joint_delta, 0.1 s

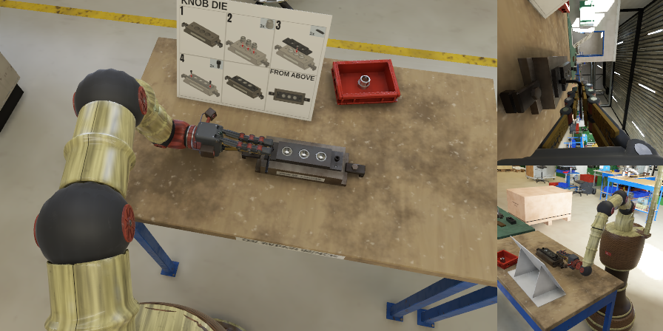R joints -12 61 27 70 -75 96 -110, 611 -149 90, -7 -100 0, 0 0 100, 6. Torso joints 310. Base. Camera 89 -196 968, 47 8 -88, 13 -99 -2

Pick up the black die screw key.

R500501500499500500500515 B500500500
